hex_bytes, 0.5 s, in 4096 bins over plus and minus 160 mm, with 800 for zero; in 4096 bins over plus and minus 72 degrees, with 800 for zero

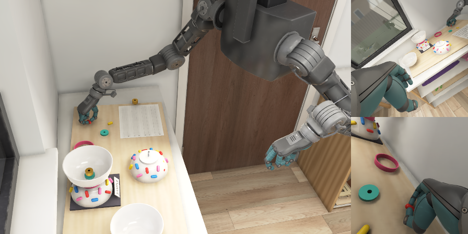R -358 1165 1369, -2 100 -1, -75 -2 -67, 0, tips 18 35 106, 18 57 108, 6 43 70, -10 40 62. L 373 871 853, 0 100 0, 98 0 21, 40, tips 15 -19 125, 23 -74 125, 6 -74 125, -10 -40 66. Base. Camera 1183, 3 63 78, 100 -4 0

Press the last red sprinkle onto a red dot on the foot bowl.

81A8007998017F9800FF37F57D78177F38358198018017DC80080D7DB80080080080080080095D800800800800800800800800800800800800800800800
